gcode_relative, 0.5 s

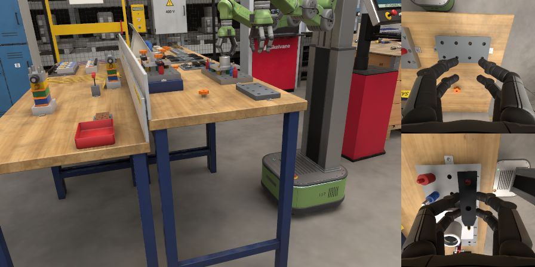R 488 -102 989, 0 0 -100, -100 -1 0, 23, tips 18 -19 145, 18 20 145, -18 20 145, -18 -19 145. L 529 417 1068, 0 0 -100, -1 100 0, 36, tips 19 26 147, 18 -26 147, -18 -26 147, -18 26 147. Base. Camera 1100 1610 1225, -23 -90 -37, -96 26 -4

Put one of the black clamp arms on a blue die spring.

T1 G91 G1 X0.6 Y2.5 Z-5.8 A0.0 B0.0 C0.0 S8.2
T2 G91 G1 X0.0 Y0.0 Z0.0 A0.0 B0.0 C0.0 S36.3
